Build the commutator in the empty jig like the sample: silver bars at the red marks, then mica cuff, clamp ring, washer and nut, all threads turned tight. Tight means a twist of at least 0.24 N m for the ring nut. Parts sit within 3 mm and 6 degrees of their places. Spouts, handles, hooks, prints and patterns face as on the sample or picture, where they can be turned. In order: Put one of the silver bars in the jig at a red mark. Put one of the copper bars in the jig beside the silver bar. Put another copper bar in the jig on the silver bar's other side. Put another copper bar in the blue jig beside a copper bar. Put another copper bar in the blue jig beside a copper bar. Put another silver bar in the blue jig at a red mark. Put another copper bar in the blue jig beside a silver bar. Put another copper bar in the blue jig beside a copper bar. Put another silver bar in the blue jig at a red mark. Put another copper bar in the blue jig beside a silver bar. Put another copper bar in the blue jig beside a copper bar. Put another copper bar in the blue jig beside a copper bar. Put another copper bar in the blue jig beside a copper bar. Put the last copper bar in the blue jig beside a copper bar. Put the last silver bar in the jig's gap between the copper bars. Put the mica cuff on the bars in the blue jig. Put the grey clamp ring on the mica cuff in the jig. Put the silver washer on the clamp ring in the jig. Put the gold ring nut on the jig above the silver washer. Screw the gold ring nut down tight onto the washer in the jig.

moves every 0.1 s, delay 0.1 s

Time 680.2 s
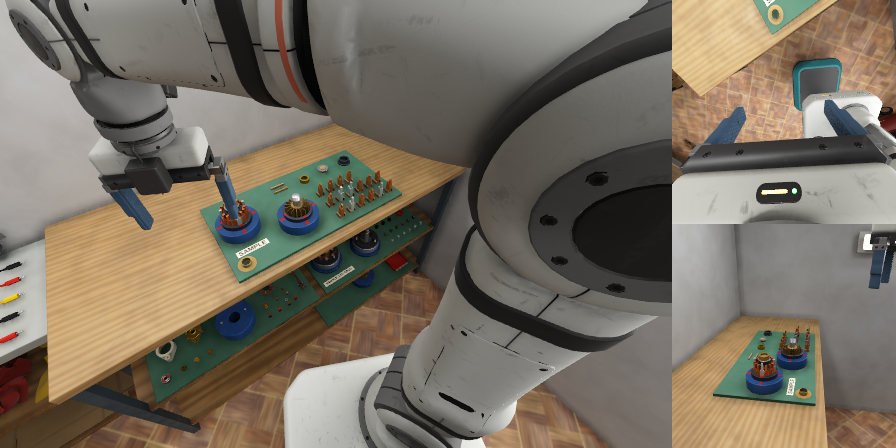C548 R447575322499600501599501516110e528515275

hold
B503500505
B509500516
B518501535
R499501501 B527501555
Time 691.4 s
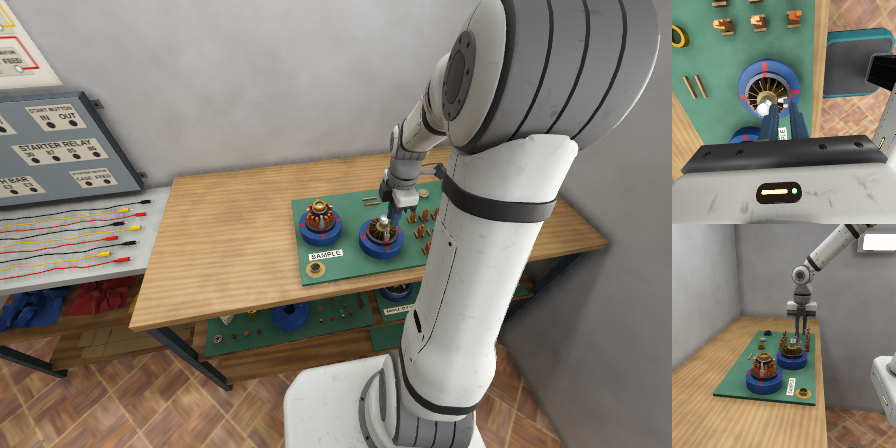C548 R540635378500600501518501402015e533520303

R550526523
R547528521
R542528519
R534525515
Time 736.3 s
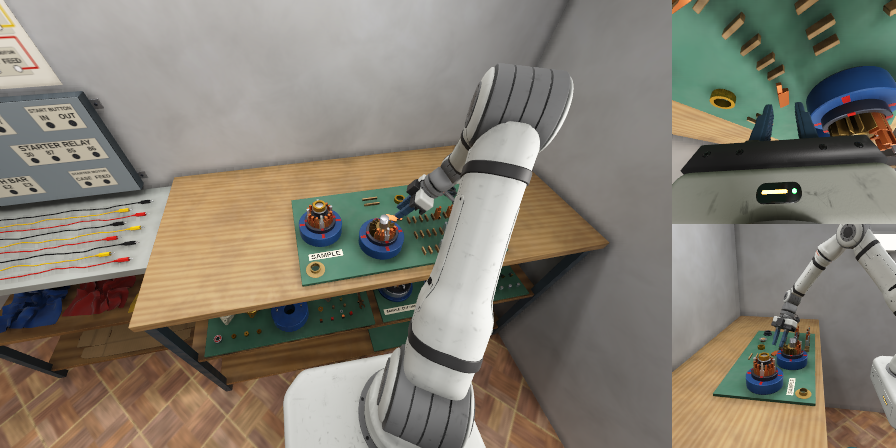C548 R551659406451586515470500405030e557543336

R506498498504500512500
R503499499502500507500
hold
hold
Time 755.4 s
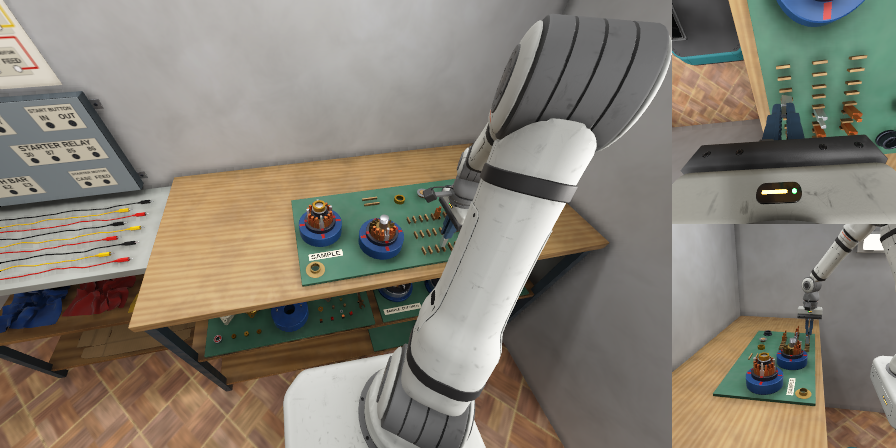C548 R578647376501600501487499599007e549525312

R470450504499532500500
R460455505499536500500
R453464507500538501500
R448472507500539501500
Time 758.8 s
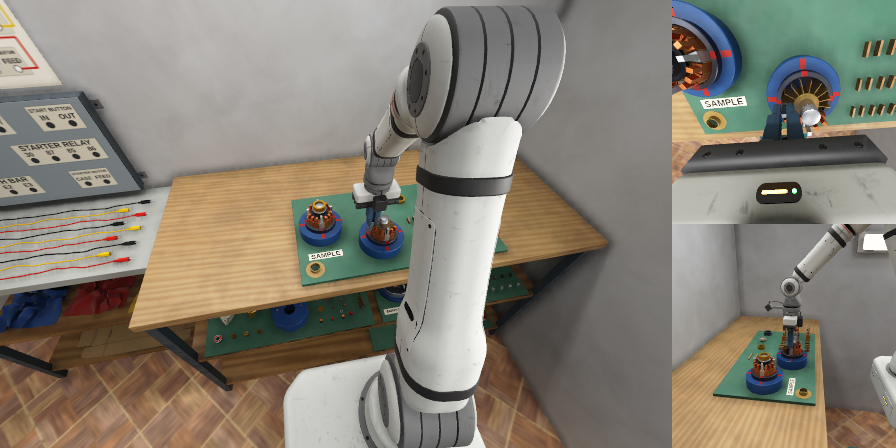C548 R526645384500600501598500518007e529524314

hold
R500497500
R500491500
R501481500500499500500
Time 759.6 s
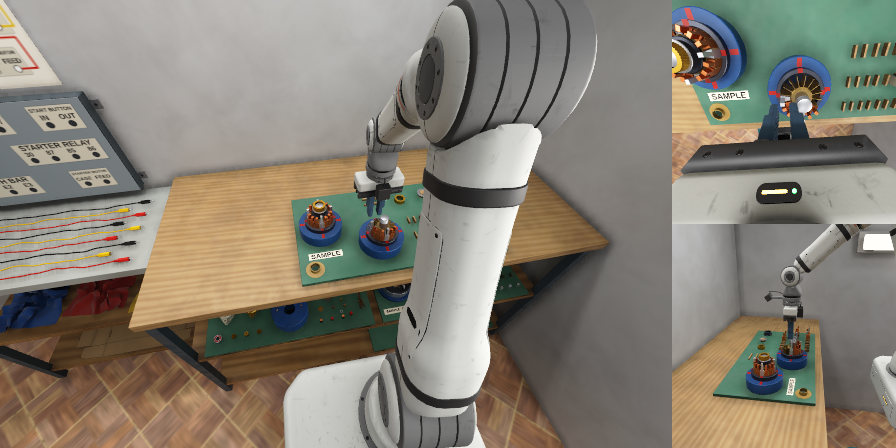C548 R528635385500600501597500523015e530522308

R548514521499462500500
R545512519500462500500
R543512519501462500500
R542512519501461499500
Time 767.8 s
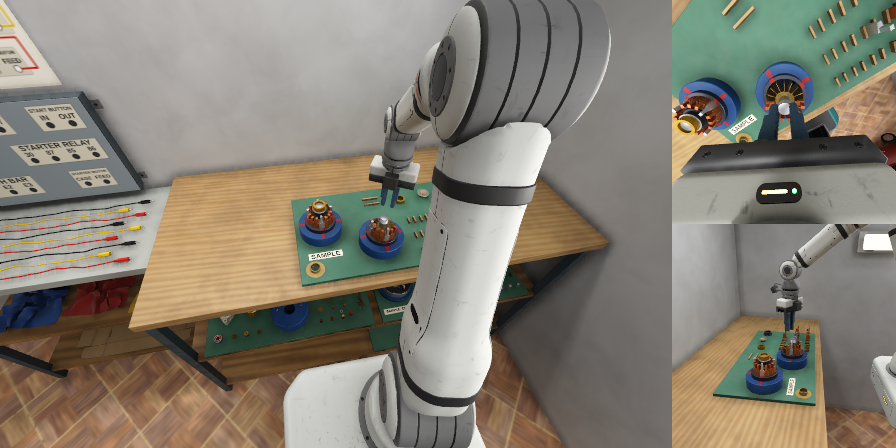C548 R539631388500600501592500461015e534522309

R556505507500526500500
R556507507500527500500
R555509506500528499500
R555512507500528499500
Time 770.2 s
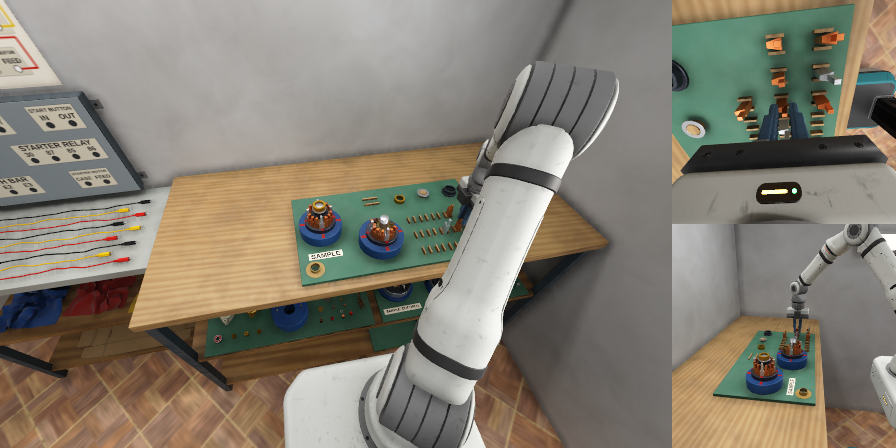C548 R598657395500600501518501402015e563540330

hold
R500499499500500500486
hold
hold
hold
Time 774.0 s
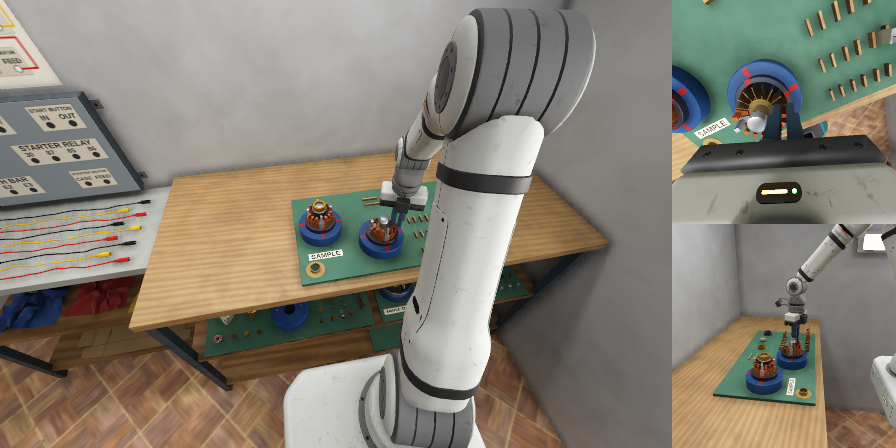C548 R543647384500600501598501480007e536525315

R500500500
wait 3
R500500500500500500510
R500500500500500500508
hold
hold
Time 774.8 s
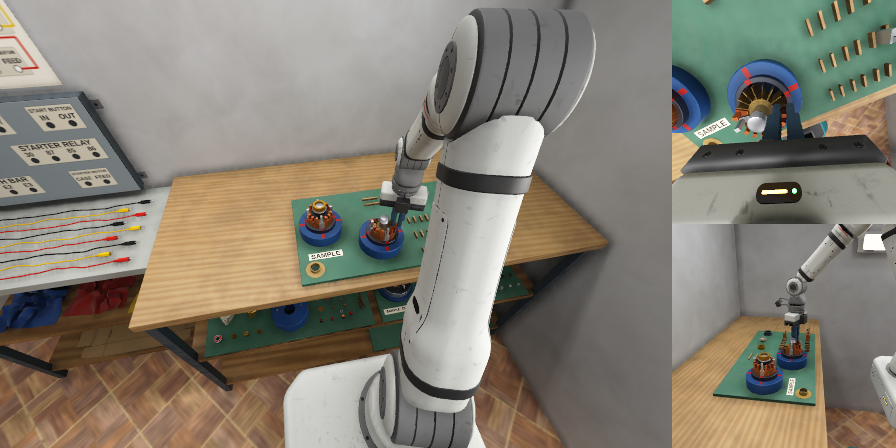C548 R543647384500600501598500480011e536525315

hold
R500496500
R500491500
R500480500
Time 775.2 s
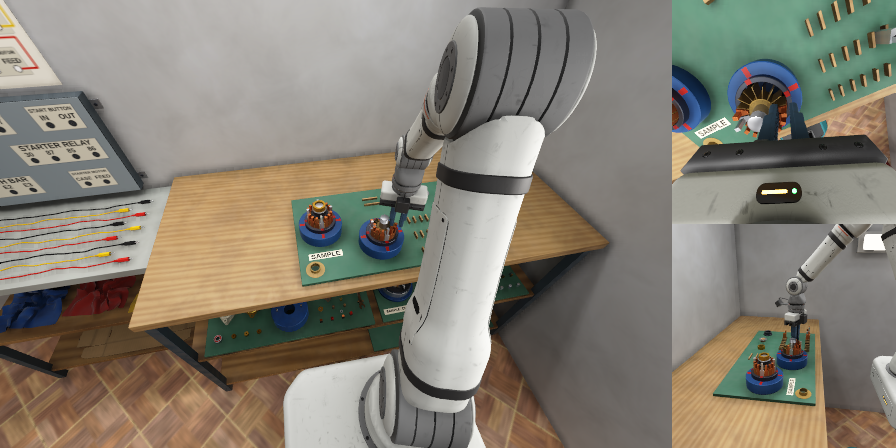C548 R543646383500600501598501480015e536525315

R501469500500501499500
R516475503500511499500
R534491507500523500500
R545506511500532501500
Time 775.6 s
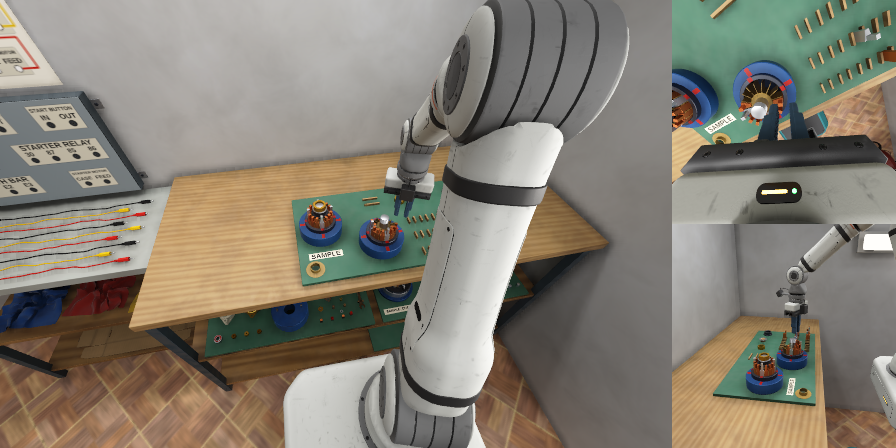C548 R548636384501600501595500470015e536522310

R544510511500535500500
R541511509500535499500
R540512509500535499500
R540514509500535500500
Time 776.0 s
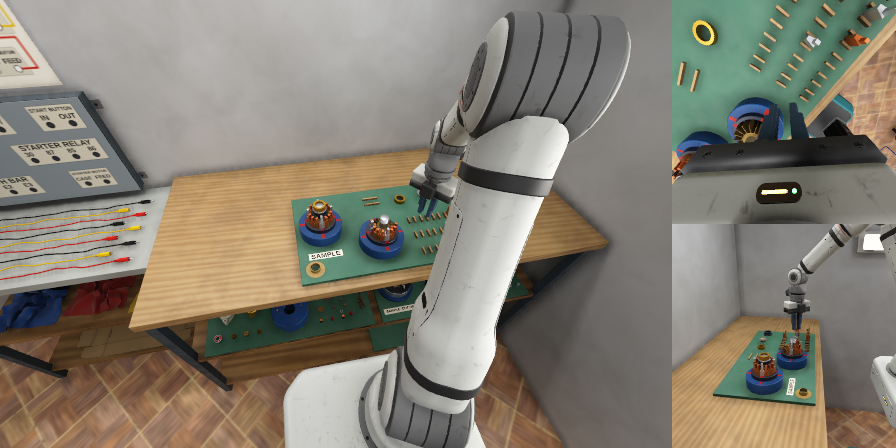C548 R565640388500600501570500429015e543525315

R540514510500534500500
R539514509500531500500
R537514508500527499500
R527513506500519499500
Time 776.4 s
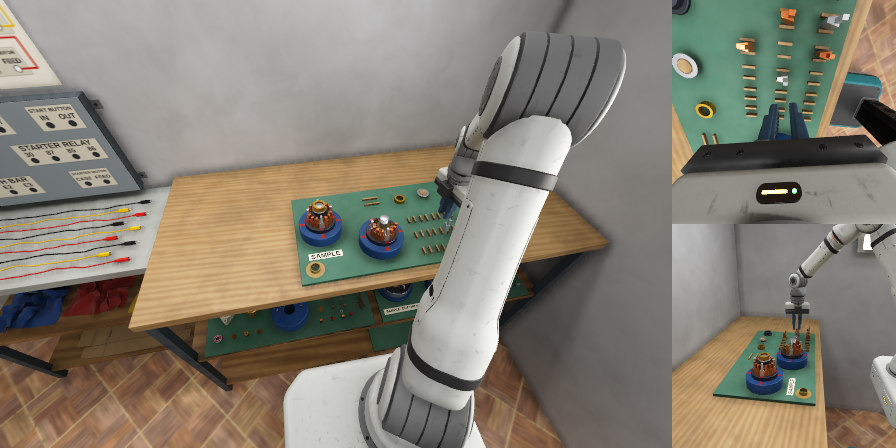C548 R581646392500600500531500405015e551531322

R516511504500510499500
R507506502
hold
hold
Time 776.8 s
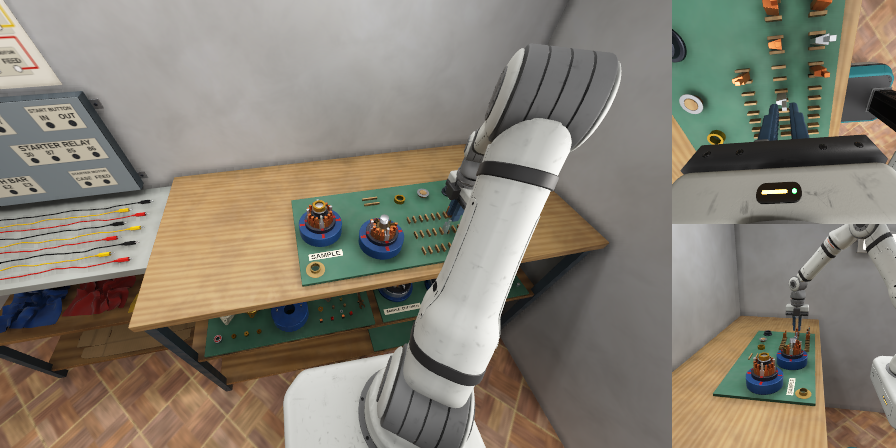C548 R588650393501600500518500402015e556534326

hold
R500500500
hold
R500504500
R499509500
R499512500
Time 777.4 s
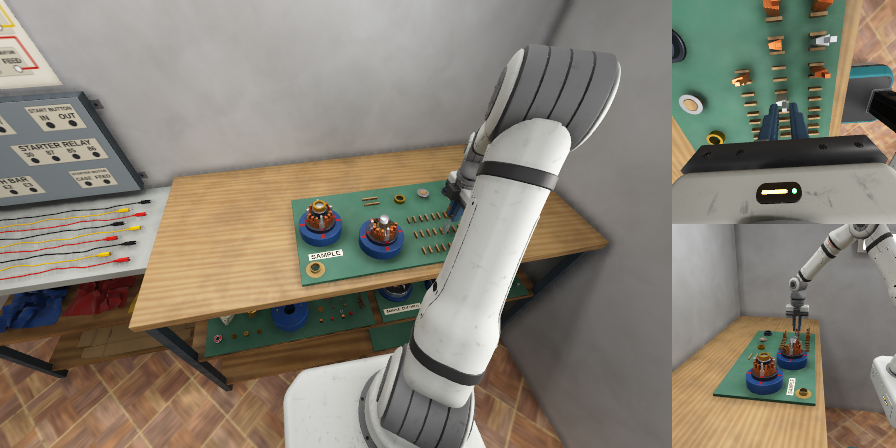C548 R588651393501600500518500402015e556534326

R500511500
R500507500
hold
hold
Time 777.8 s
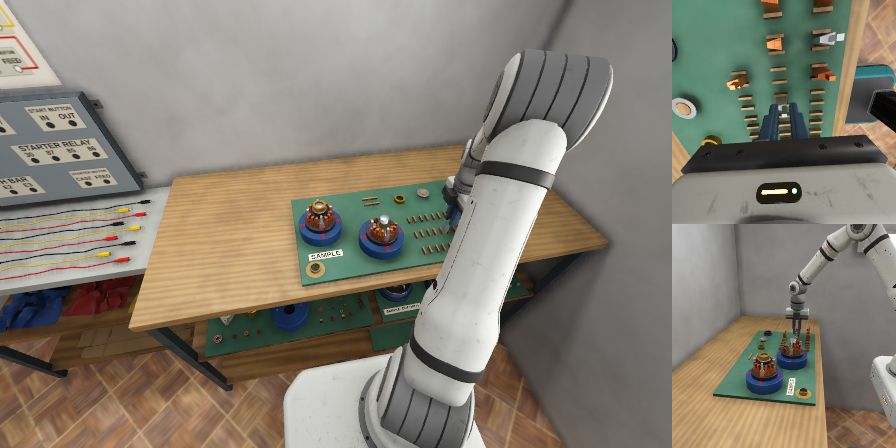C548 R587655393501600500519500402015e557536328

hold
R501499500500500500486
hold
hold
hold
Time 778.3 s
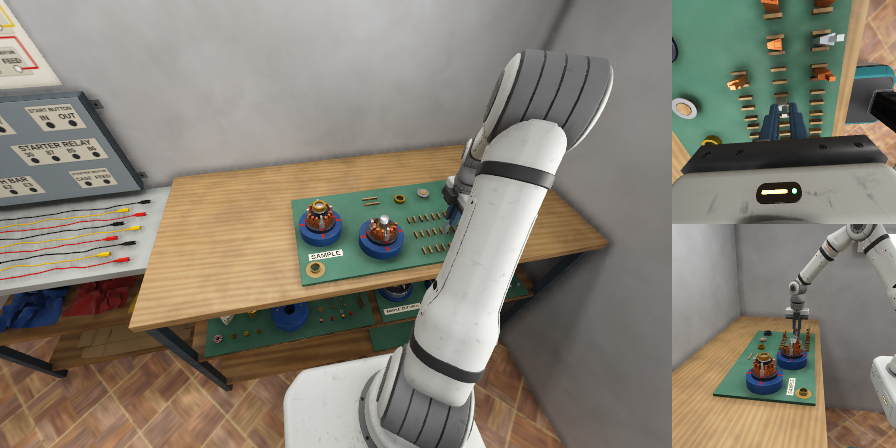C548 R588655393501600500518500402008e557536328

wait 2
R500498500
R500493499
R499483499
R499471499500499500500
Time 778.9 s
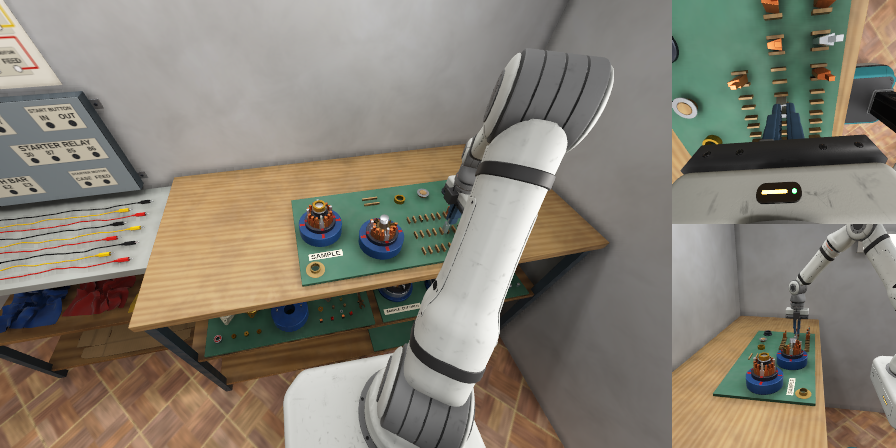C548 R588654393501600500519500402007e557536328

R493465499500493500500
R480471497500480501500
R469481495500469501500
R465489494500463500500
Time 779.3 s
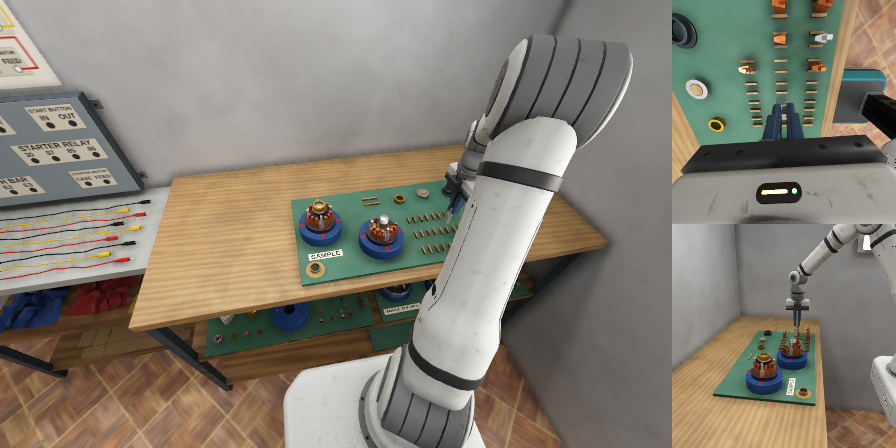C548 R584642393501600500530500405007e553531322

R467491495500463500500
R469491495500463501500
R470492495500463501500
R470492495500463500500
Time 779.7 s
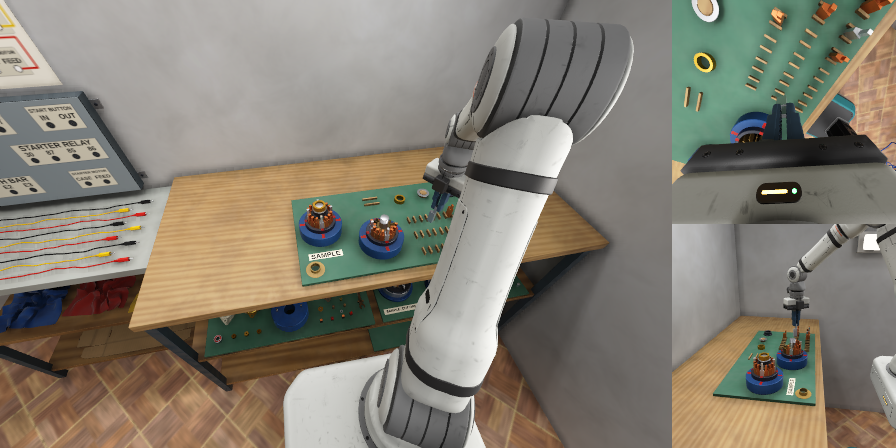C548 R572638391501600501569500428007e546527317

R469492495500463500500
R468492495500463501500
R468494495500464501500
R469495495500467500500
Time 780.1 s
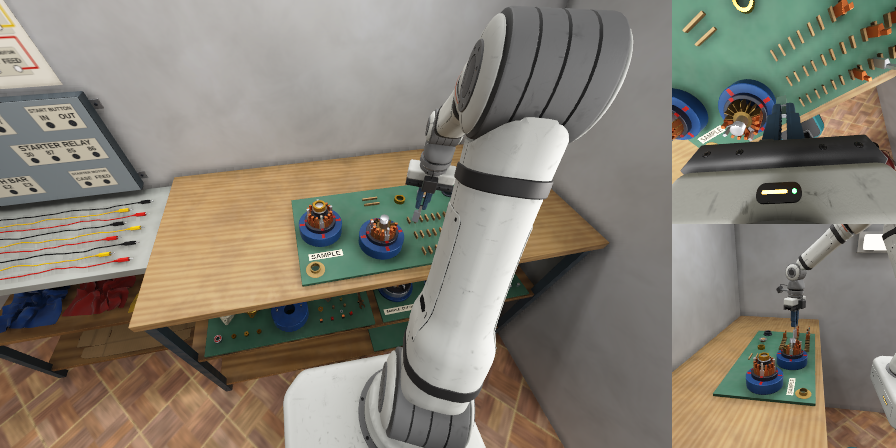C548 R558635389500600501598500479007e540524313

R472496495500474500500
R479497496500484500500
R487499498500492501500
R494500499
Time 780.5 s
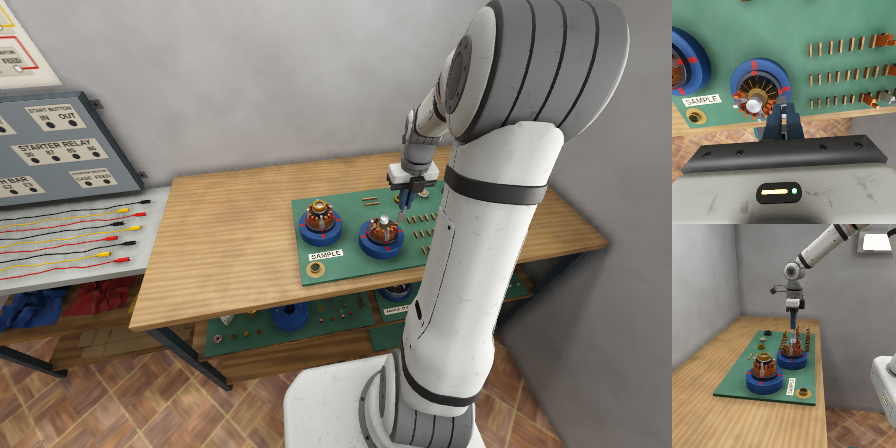C548 R547633387500600501599500514007e536522310

hold
R500500500
hold
R500501500
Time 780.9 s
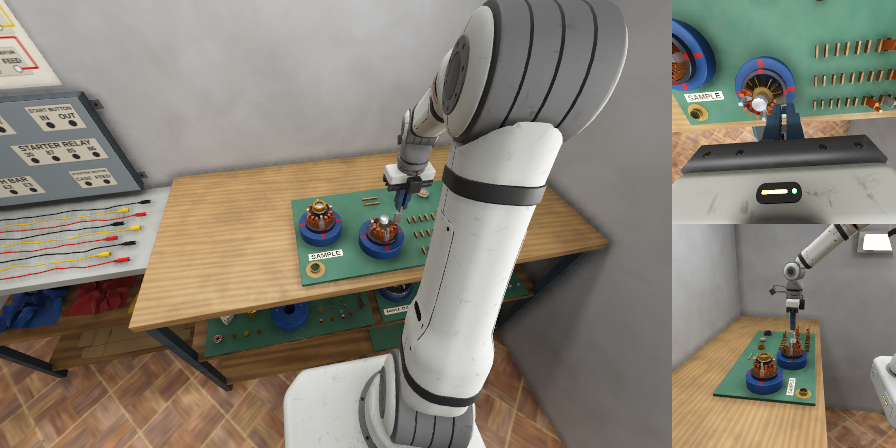C548 R545633387499600501598500518007e536522310

R499504500500500499500
R498508500
R496512500
R495514499
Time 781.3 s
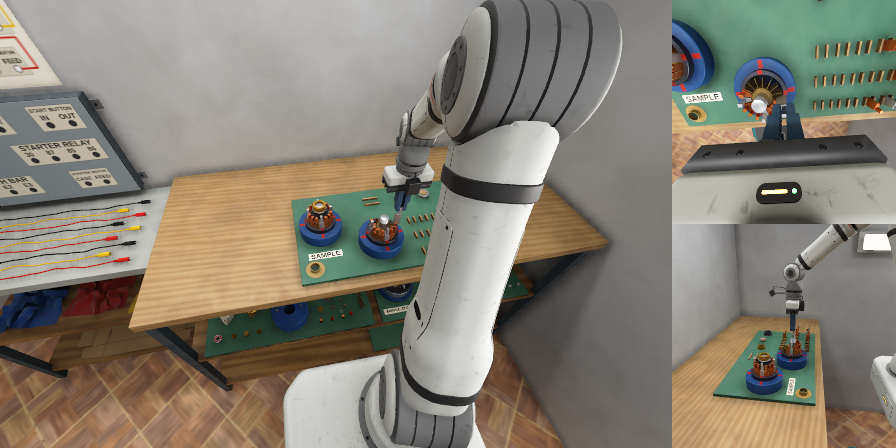C548 R545634387500600501598500518007e536523311

R496515499
R499514500
R500513500
R500510499
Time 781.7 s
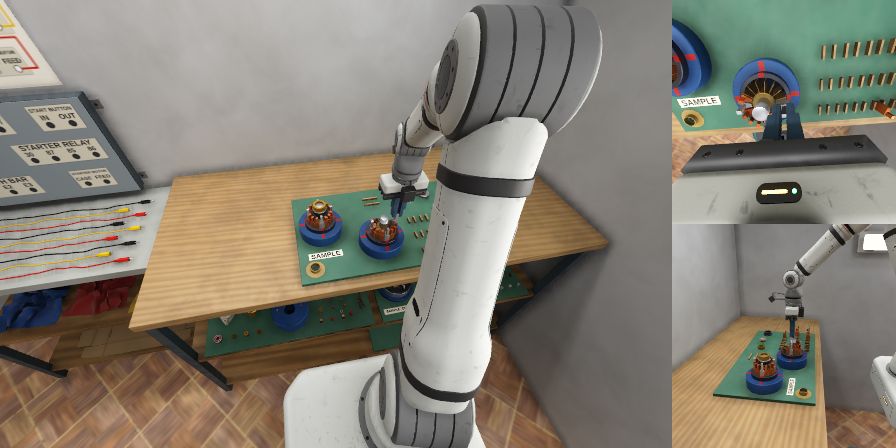C548 R543640387500600501598500518007e535524314

R500507499
R500504500
hold
hold
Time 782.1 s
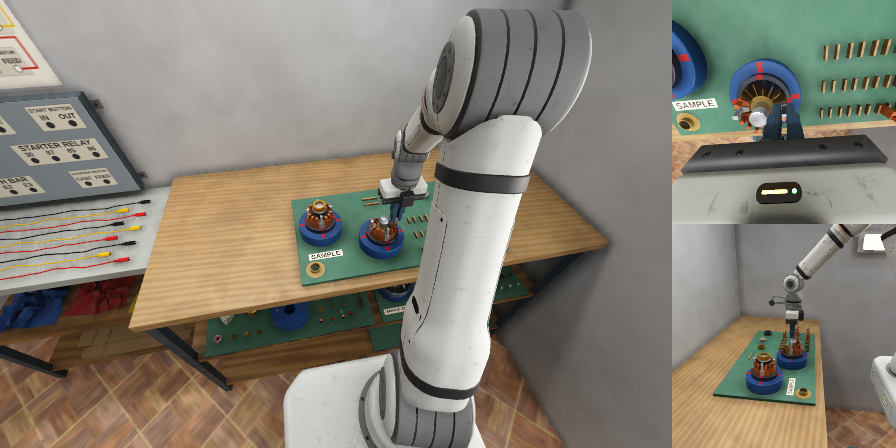C548 R543644387500600501598500518007e536525315

hold
R500500500500500500510
R500500500500500500508
hold
hold
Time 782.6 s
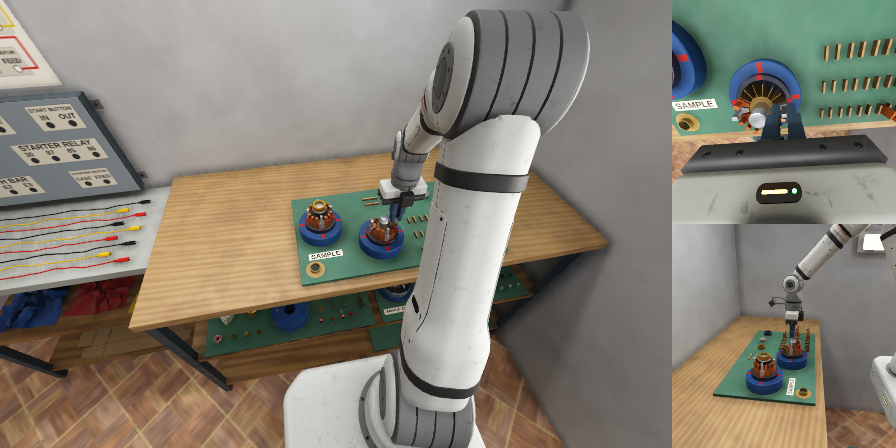C548 R543645387500600501598500518014e536525316

R500499500
R500495500
R500489500
R501477499
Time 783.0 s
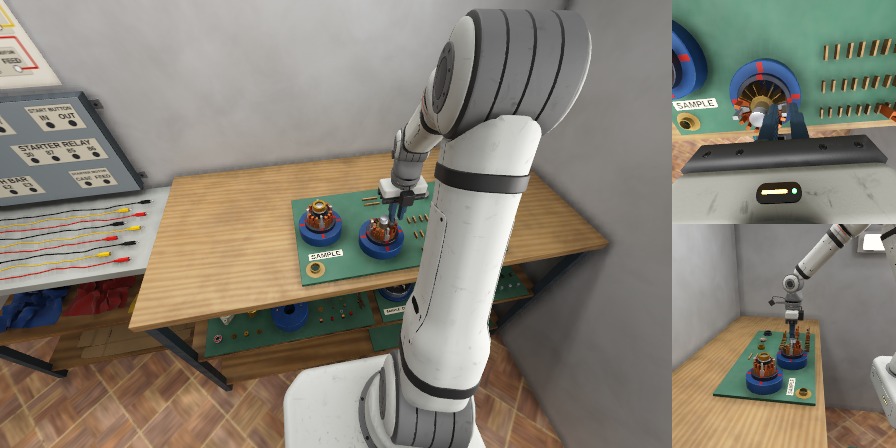C548 R543643387500600501598500518015e536525315

R504467499500502500500
R520475497500514500500
R540493496500527500500
R550508495500535500500
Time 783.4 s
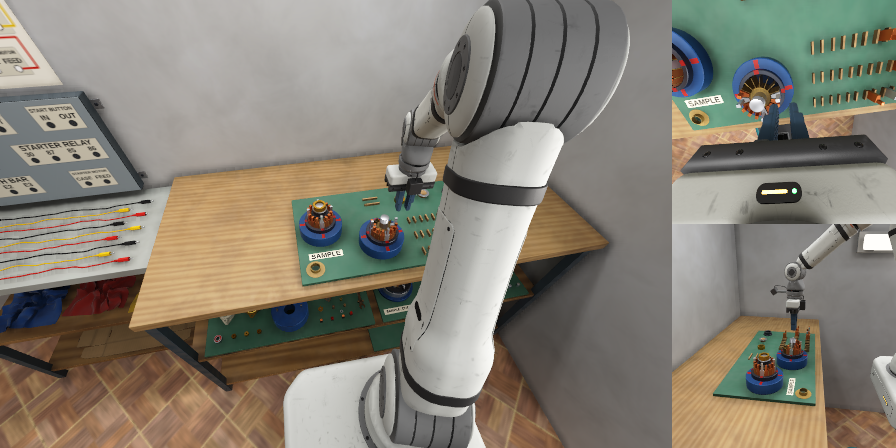C548 R546634386500600501599500511015e536522310

R549512495500537500500
R544513494500538500500
R543513495500538500500
R542513496500538500500
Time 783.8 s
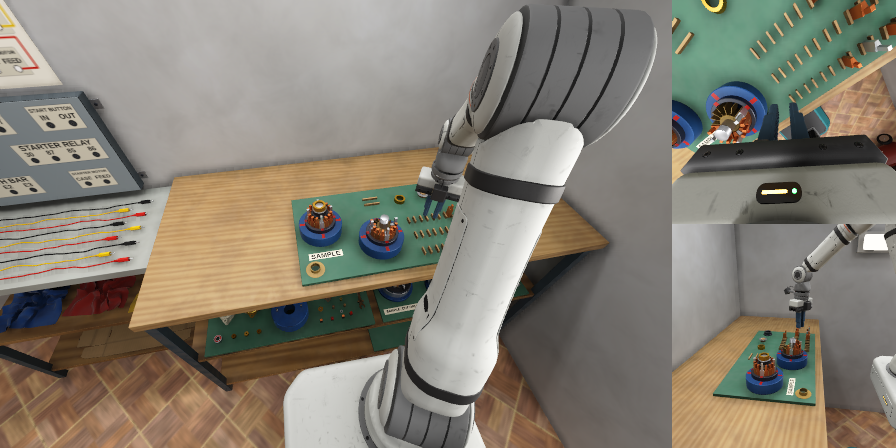C548 R568638384500600501589501455015e543524311

R542514496500538499500
R543515495499538499500
R544516495499538500500
R543517495500535500500
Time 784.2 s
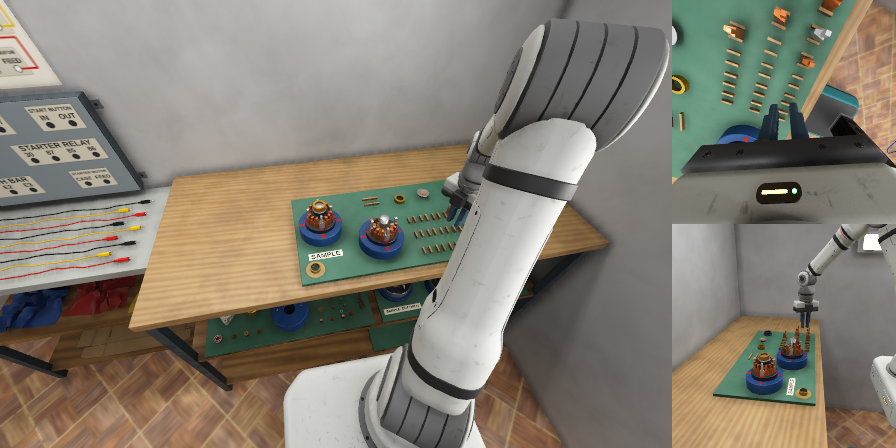C548 R583643382500600501559500419015e551527315

R540517496500530499500
R530515497500520499500
R518512498500510499500
R507507499
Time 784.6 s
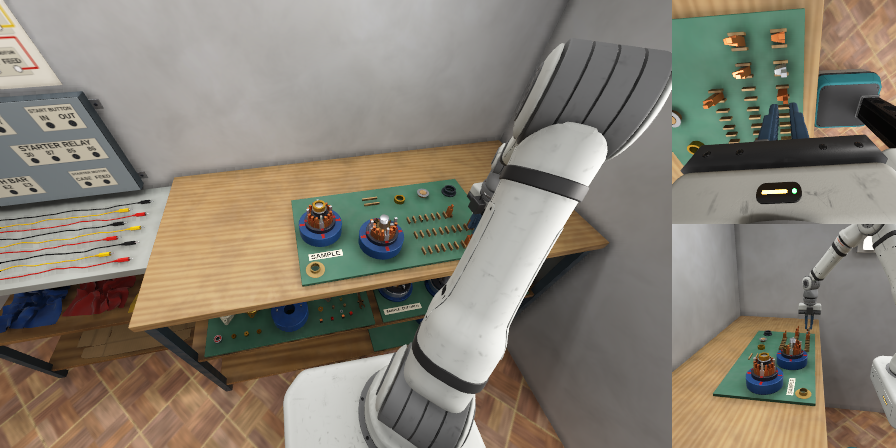C548 R600651380500600500519500402015e560532319

hold
R500500500
hold
R500500500
R500504500
R501509500
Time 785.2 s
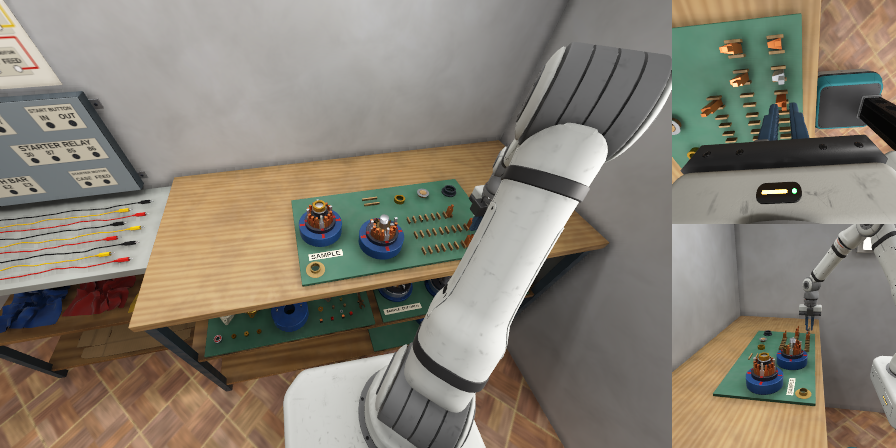C548 R601652380501600500518500402015e562533320

R501512500
R500511500
hold
R500502500
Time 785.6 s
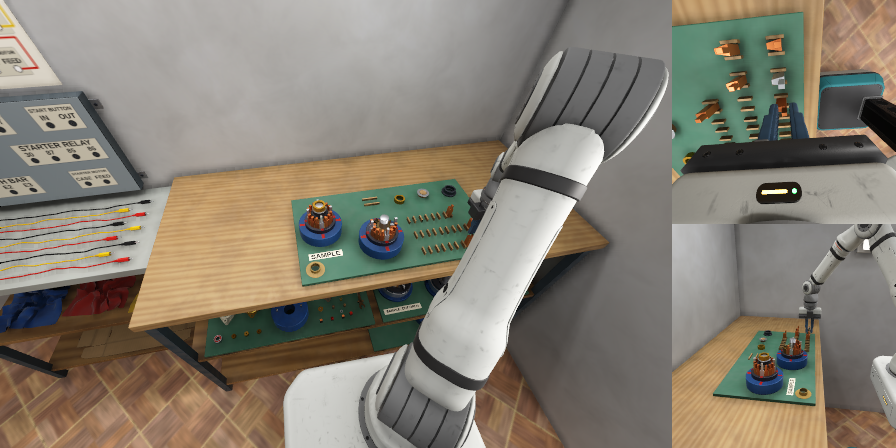C548 R601656380501600500518500402015e563534322

hold
hold
R500500499500500501485
hold
R500500500
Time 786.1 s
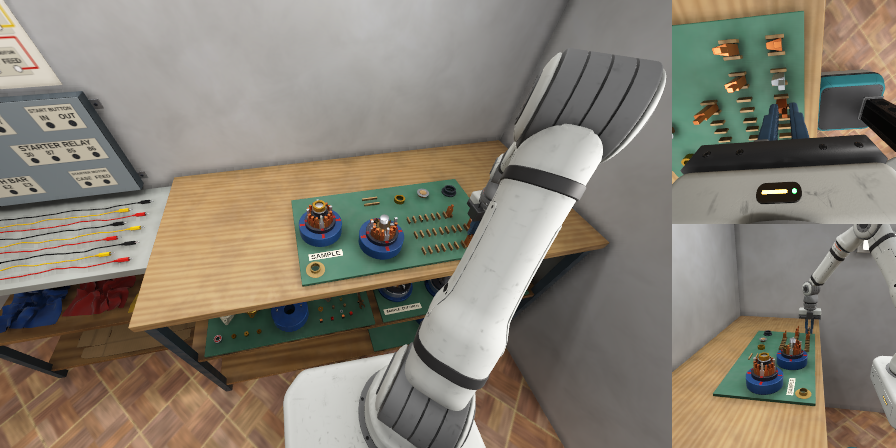C548 R601657380500600500518500402015e563534322

hold
hold
R500495500
R500488500
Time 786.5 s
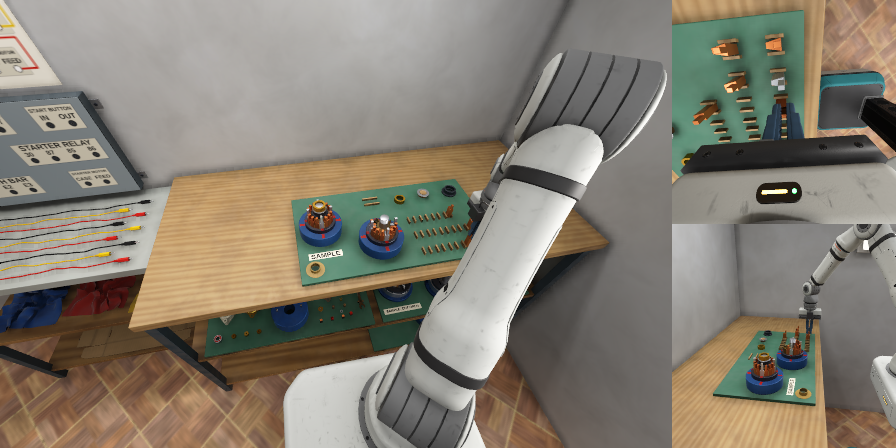C548 R601657380500600500518500402007e564535322

R499475500501495500500
R496463500501487500500
R488453502500477500500
R478450504500468500500
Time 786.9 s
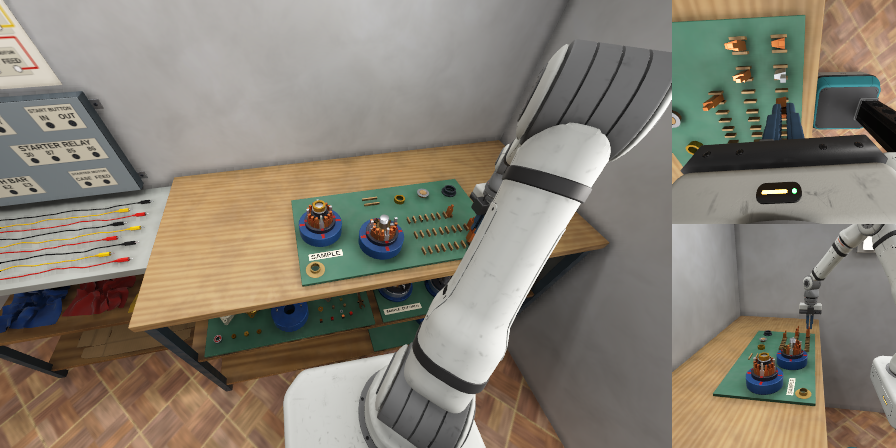C548 R600648380500600501526501403007e560531318

R468454506500463500500
R462461506500461500500
R458470507500461500500
R456476508500461500500
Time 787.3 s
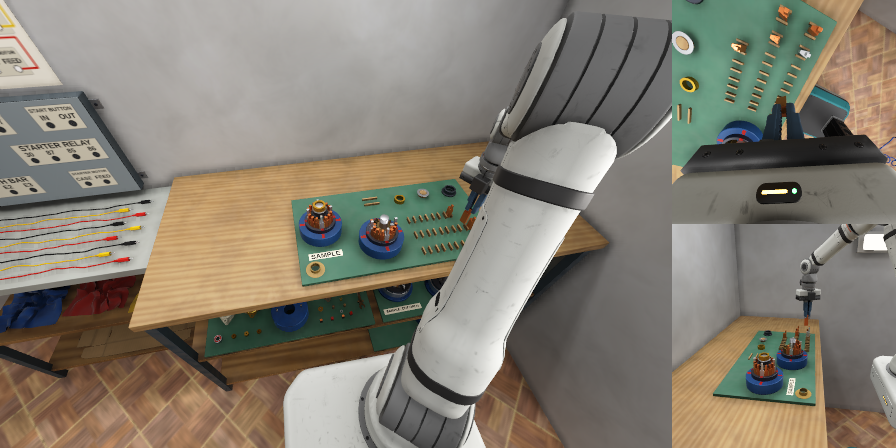C548 R589629382500600501568501427007e551524310

R454481508500461501500
R453485509500461501500
R451490509500461500500
R449494510500461500500
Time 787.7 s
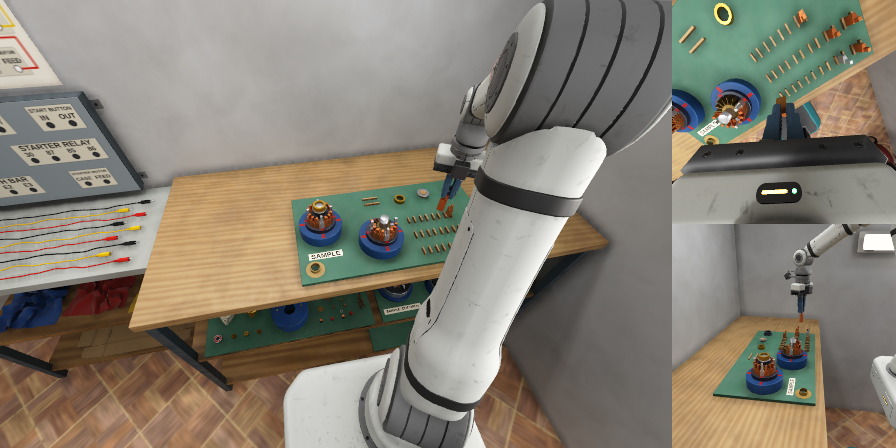C548 R570621386500600501597500474007e543521306

R448503510500461501500
R449513509500461501500
R461526507500466501500
R477535504500472500500
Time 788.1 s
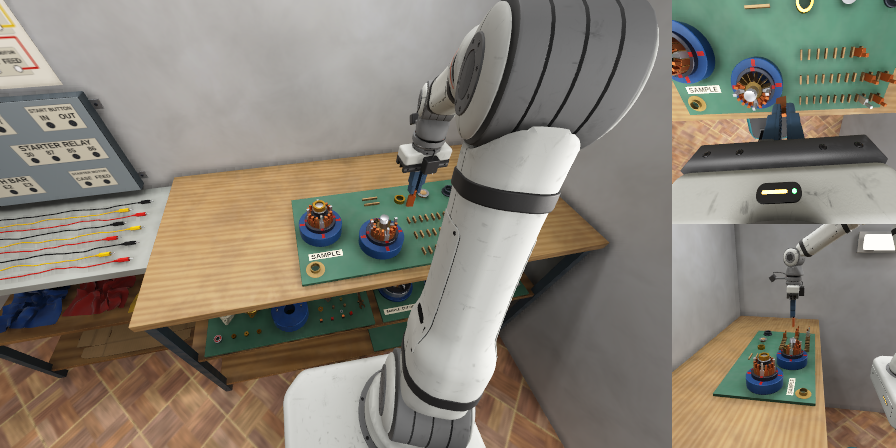C548 R549622390500600501596500529007e536521307

R491533502500482500500
R498523501
R500511499500498500500
hold
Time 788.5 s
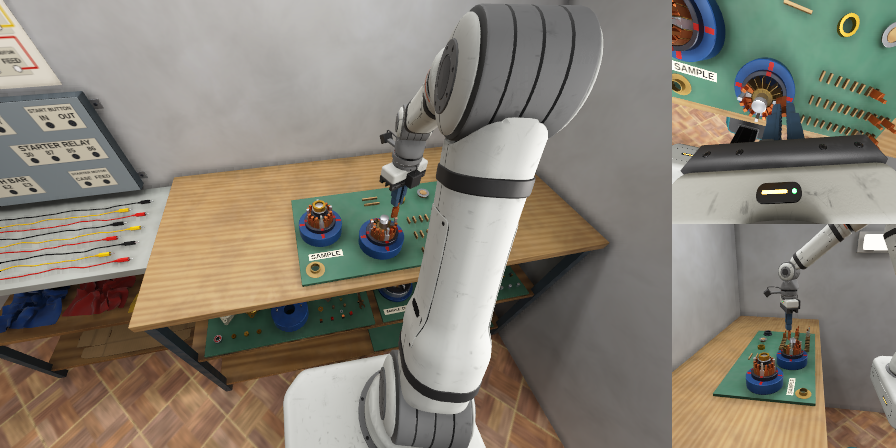C548 R543634391500600500584500554007e535524313

hold
hold
R499503500501500500500
R498507499
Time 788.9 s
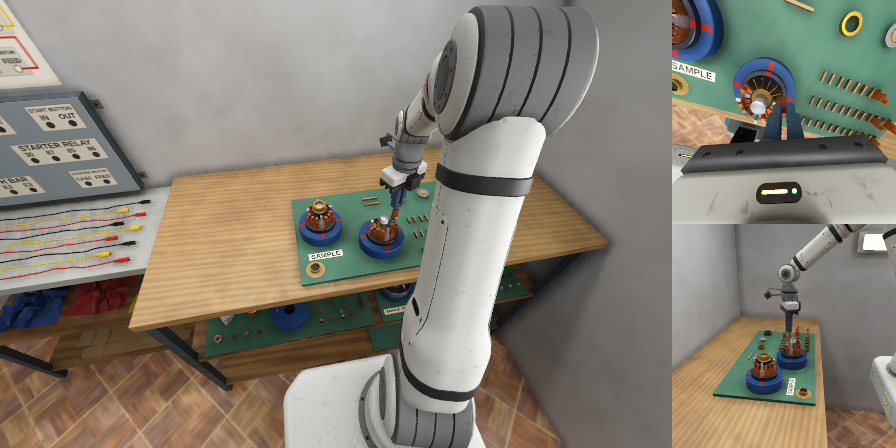C548 R543635391500600500584500555007e535524314

R497511498
R496514497
R497515498
R498514499
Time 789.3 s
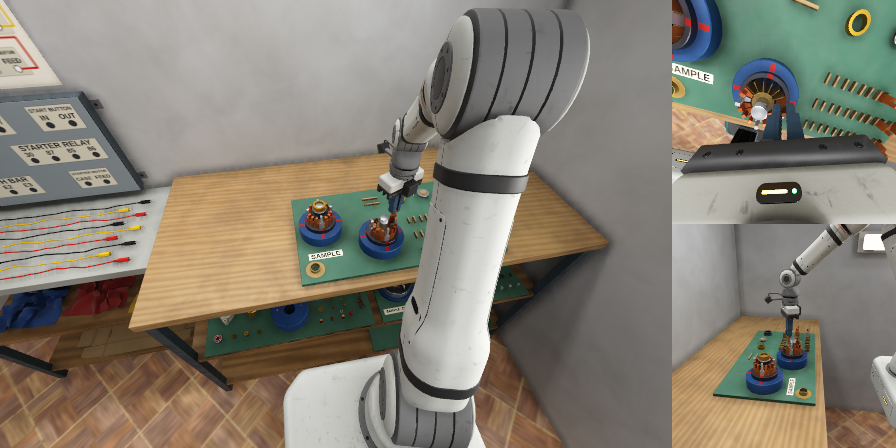C548 R542640390500600501584500555007e535525315

R499513500
R499511500
R500509500
R500505500
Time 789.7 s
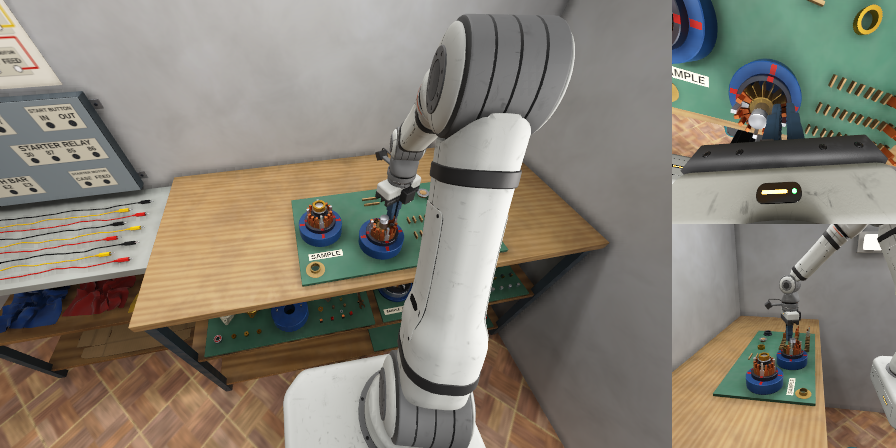C548 R541645390500600501584500555007e535526318

hold
hold
R500501500500500500510
R500501500500500500508
hold
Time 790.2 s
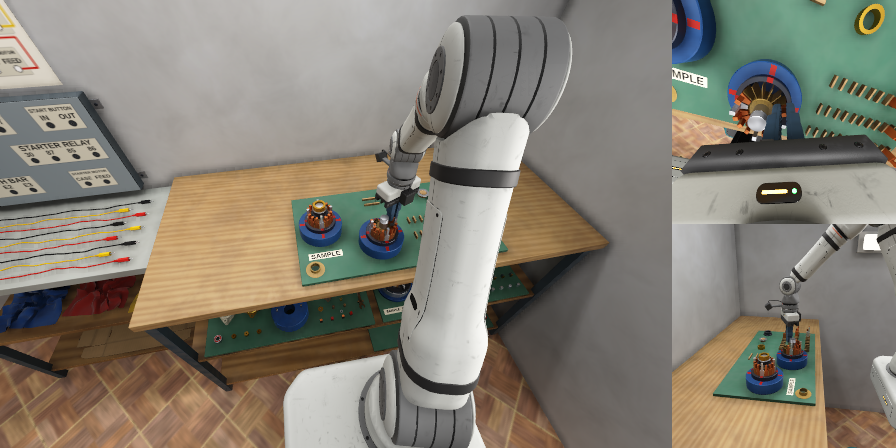C548 R541646390500600501584499555008e535527319

hold
R500498500
R500494500
R501487500
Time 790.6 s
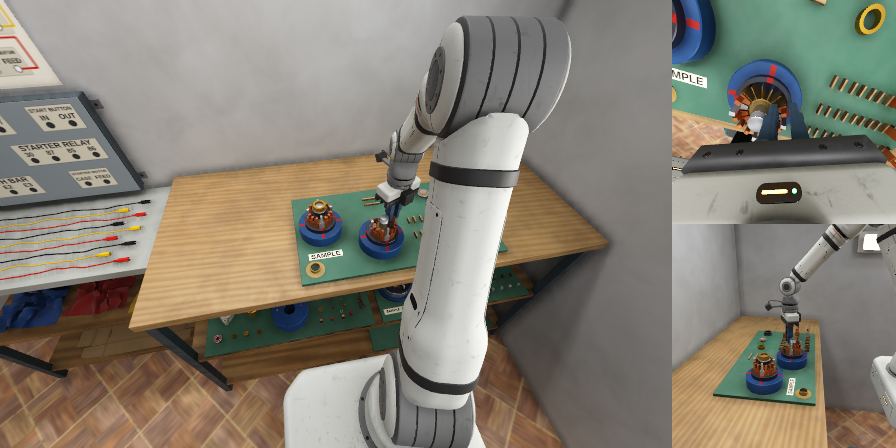C548 R541646390500600501584500555015e535527319

R502475500
R506467502500497500500
R522478509500487500500
R540496517500476500500
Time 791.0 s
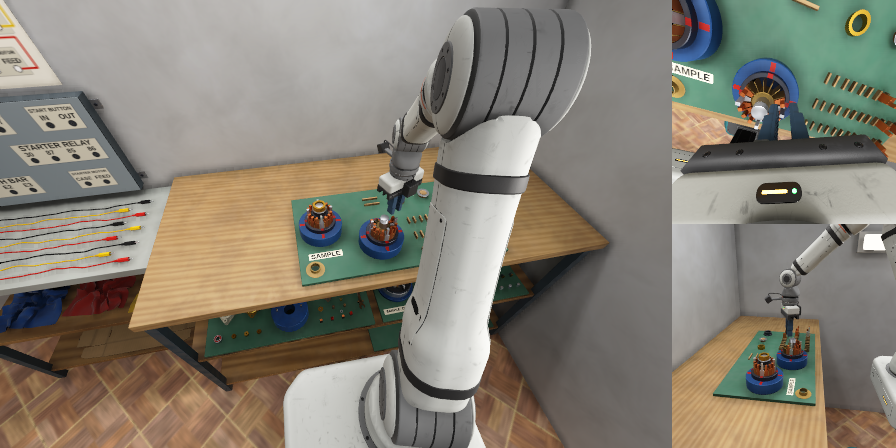C548 R542638390500600501583499556015e535524314

R552510521499469500500
R552514521500465500500
R550515519500463500500
R550516520500462500500
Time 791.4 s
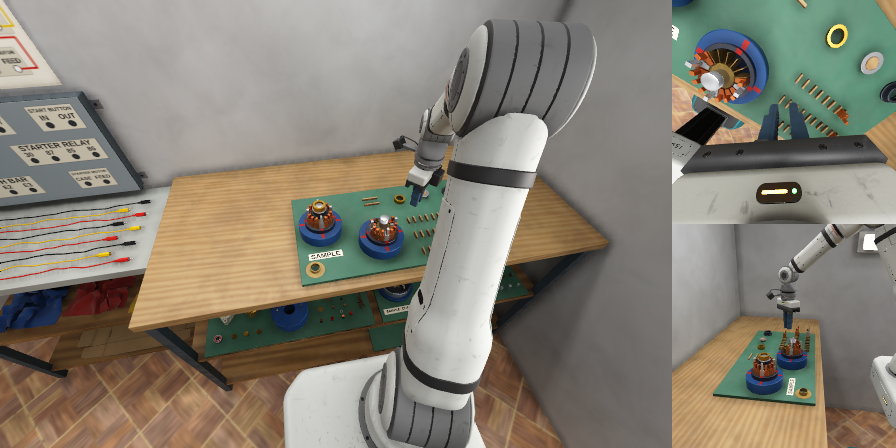C548 R561639397500600500555500583015e543528321

R551517520501463499500
R550518520501464499500
R545517518501469499500
R538516515500476500500
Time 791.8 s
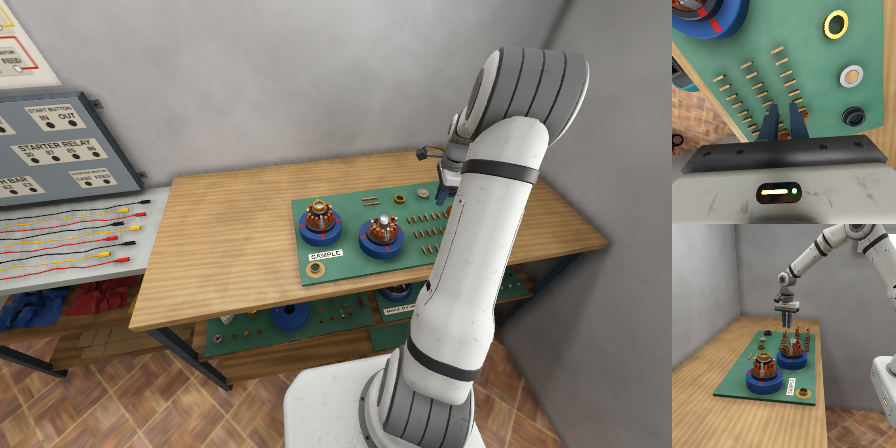C548 R581645405500600501506499600015e553537331

R526514510500485500500
R515511506501493500500
R506506503501498499500
hold
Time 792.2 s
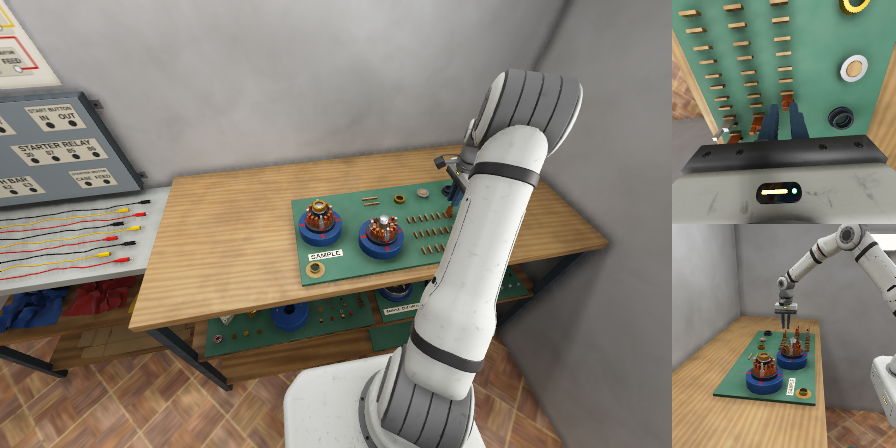C548 R593652410500600500482500598015e560544337

hold
hold
hold
R499505500
